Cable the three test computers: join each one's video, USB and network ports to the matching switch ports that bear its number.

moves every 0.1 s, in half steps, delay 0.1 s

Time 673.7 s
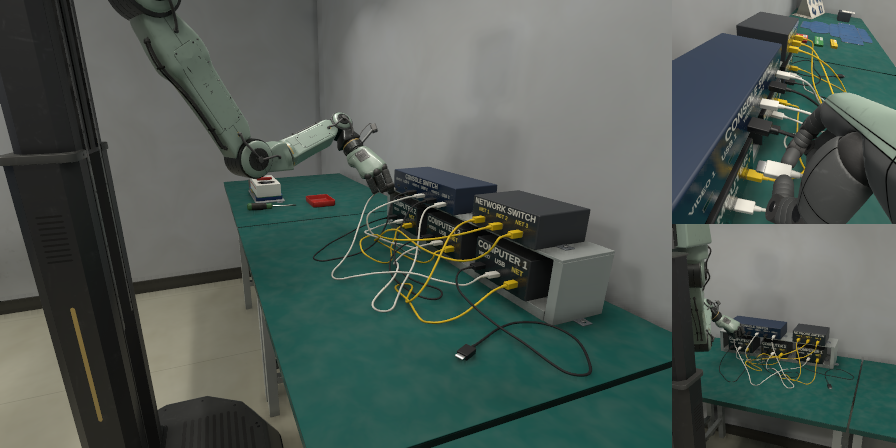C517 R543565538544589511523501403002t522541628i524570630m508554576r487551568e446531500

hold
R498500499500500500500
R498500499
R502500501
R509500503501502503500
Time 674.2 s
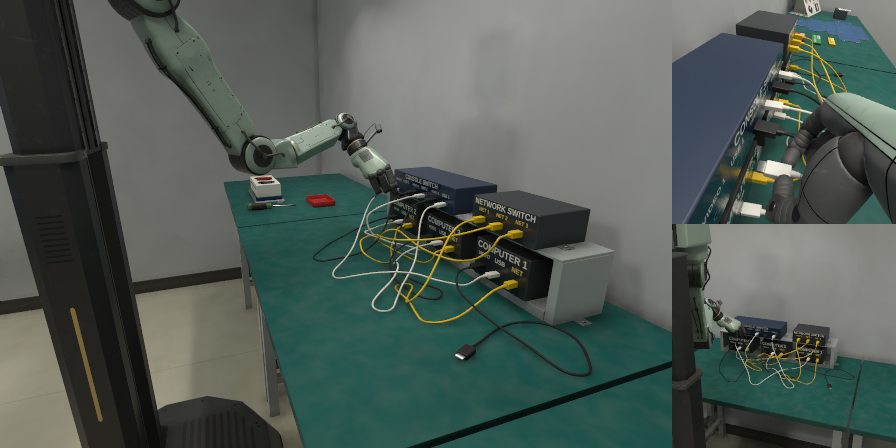C517 R544566538545589511521502402002t522541628i524570630m508554576r487551568e448530501

R515498506502504505500
R517498506
R515500506
R511500504
R509498503
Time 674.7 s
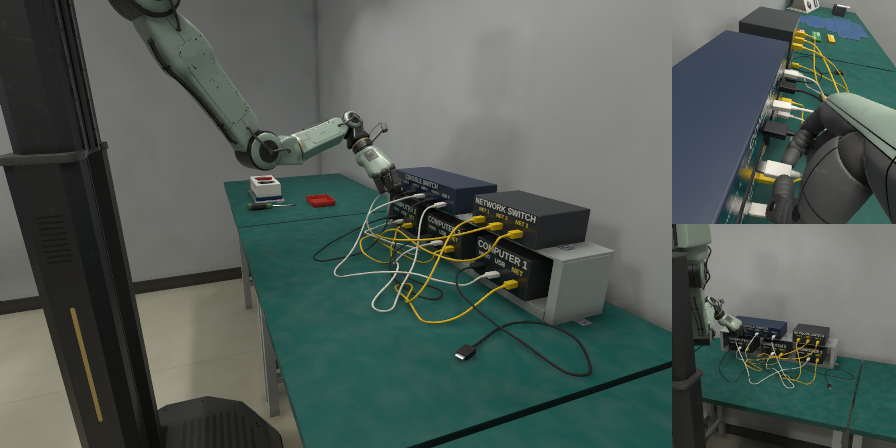C517 R548566539543590511519503402002t522541628i524570630m508554576r487551568e452527504

R508498503
R508500501
R508500501
R508500503
hold
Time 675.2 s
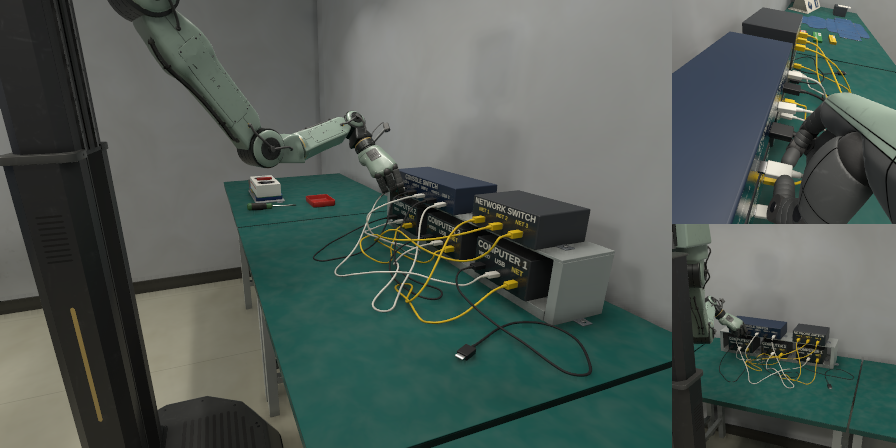C517 R550566540543590511519503402002t521541627i524570630m508554576r487551568e453526504

R506500502502500501500
hold
hold
R506500502499500496500
R506500502501500492500
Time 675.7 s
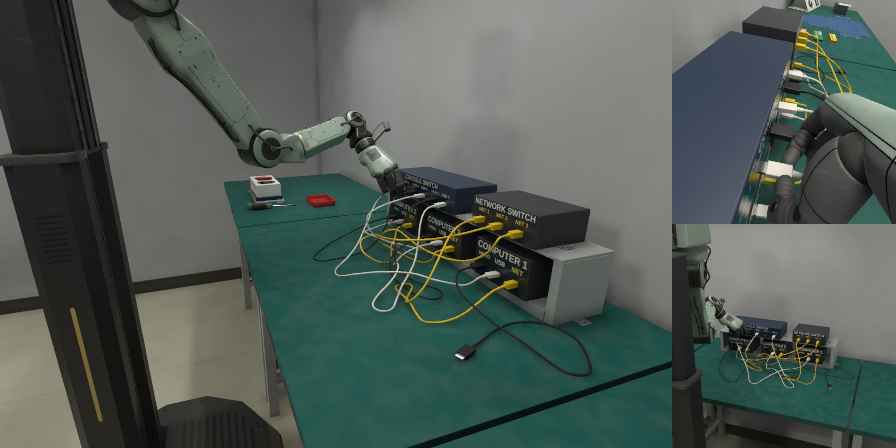C517 R550565540543589512519504402002t521541627i524570630m508554576r487551568e453526504

R503500503502500490500
R504498501502500488500
R504498501503500486500
R504498501503500486500
R506498502503502486500
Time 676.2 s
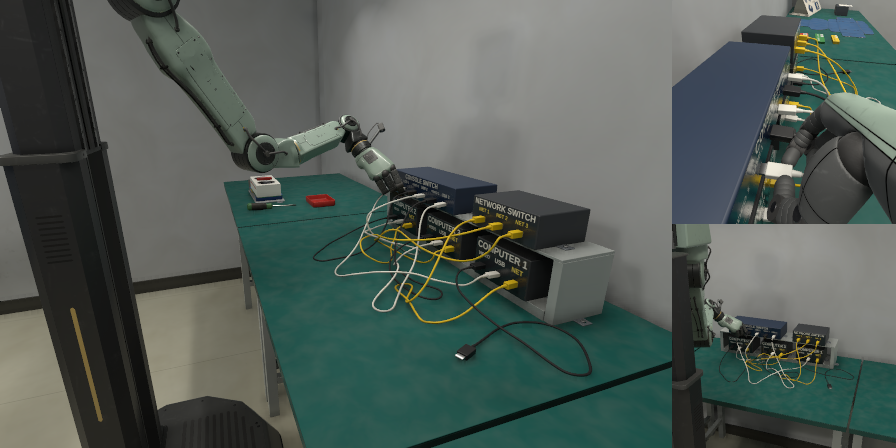C517 R550565540553584513520503402002t521541628i524570630m508554576r487551568e450528502

R505498504503502486500
R504498501502500488500
R504498501502500490500
Rt503512495i503487494r500501500
hold
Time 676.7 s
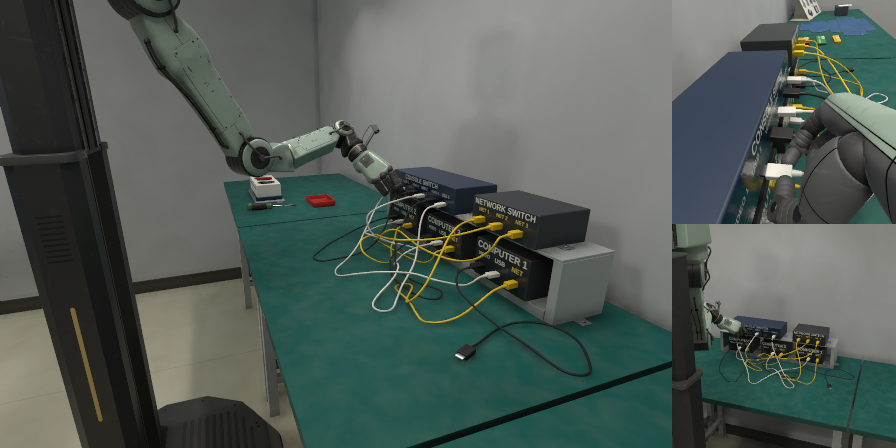C517 R550565540561578514519503402002t521541628i524570630m508554576r487551568e446531501

hold
R506498502499498496500
R506498502501498492500
R505498504502500488500
R505498504503500486500
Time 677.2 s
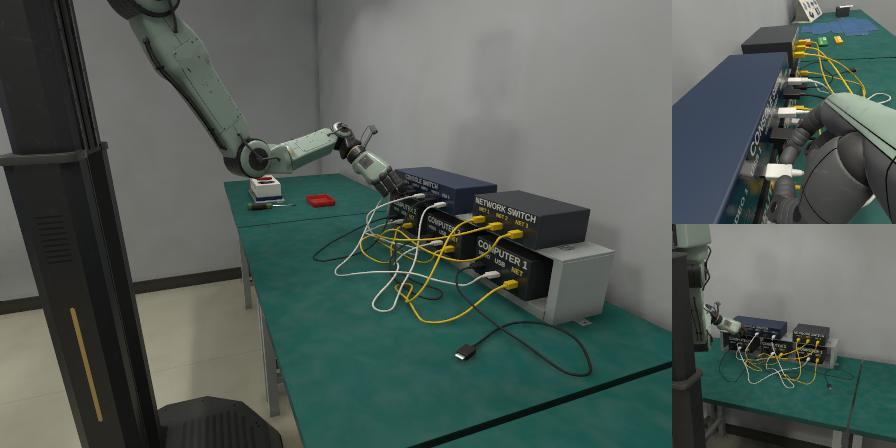C517 R551565540564575515520503402002t521541628i527570631m508554576r487552568e445531500

R505496504503500486500
R505496504503500486500
R505498504503500486500
R505500504502500488500
R506498502502500490500
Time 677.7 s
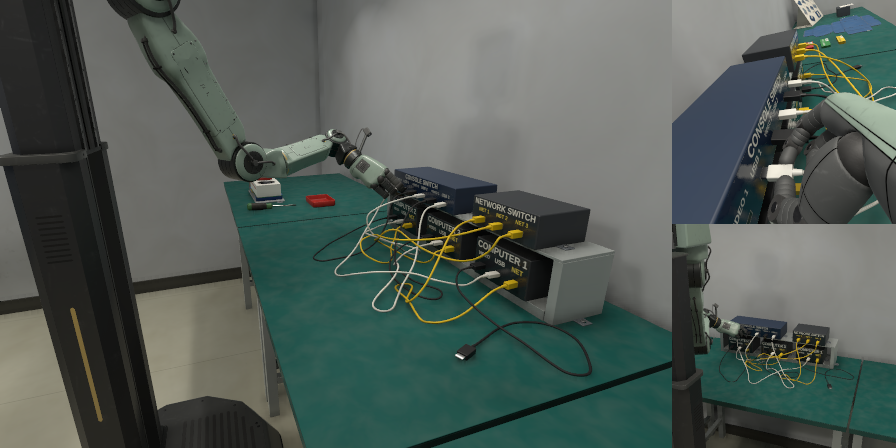C517 R551565540573567516520503402002t520541628i527570631m508554576r487552568e442533498

hold
R505496504501500496500
R507496505
hold
hold
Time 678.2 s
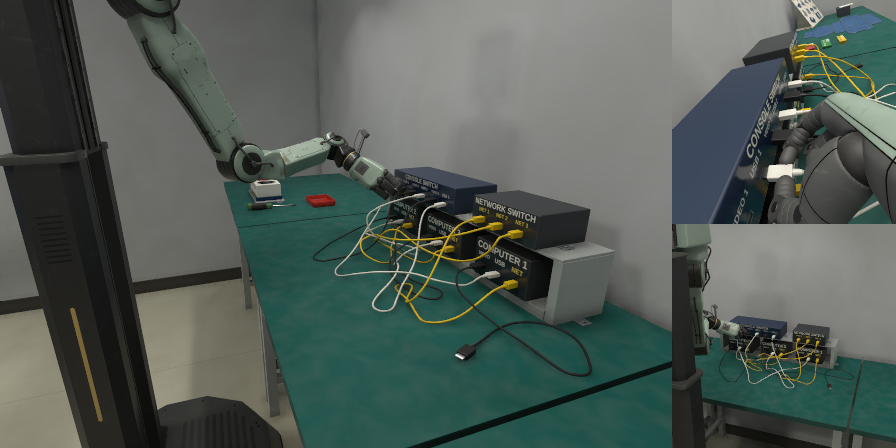C517 R551565540575564517519503402002t520541628i527570631m508554576r487552568e441534498

hold
R508498503497500501500t504515493i501484491
R508498503497500503500t505523488i503476485
R507498505t505525486i502475483
R509498505499502502500i503474482
